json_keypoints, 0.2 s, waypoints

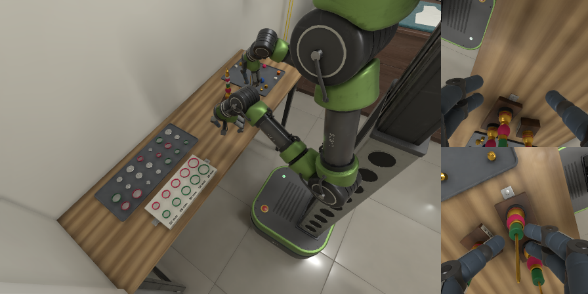R 429 -109 952, 0 1 -100, -95 32 0, 22, tips 0 -20 146, 12 19 147, -12 20 147. L 376 144 936, 10 -25 -96, 93 37 0, 71, tips 0 45 145, 12 -43 146, -12 -43 147. Base. Camera 29 603 1629, 38 -42 -82, -82 -57 -8
{"right": {"points": [428.0, -110.2, 1072.2, 448.5, -116.0, 952.2, 408.6, -102.5, 952.2], "thumb": [0.0, -19.9, 145.7], "index": [11.5, 19.1, 146.9], "middle": [-11.5, 19.6, 146.8]}, "left": {"points": [363.4, 174.9, 1051.6, 418.2, 161.1, 936.3, 333.3, 127.7, 936.1], "thumb": [0.0, 45.0, 145.3], "index": [11.5, -43.5, 146.4], "middle": [-11.5, -43.3, 146.9]}, "base": [0.0, 0.0, 0.000]}

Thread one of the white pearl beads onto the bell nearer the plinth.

{"right": {"points": [431.7, -117.2, 1136.7, 452.0, -123.3, 1016.7, 412.4, -109.1, 1016.7], "thumb": [0.0, -20.0, 145.7], "index": [11.5, 18.9, 146.9], "middle": [-11.5, 20.1, 146.8]}, "left": {"points": [363.7, 174.9, 1051.5, 418.7, 161.2, 936.2, 333.3, 127.7, 936.0], "thumb": [0.0, 44.6, 145.2], "index": [11.5, -43.2, 146.4], "middle": [-11.5, -43.2, 146.8]}}
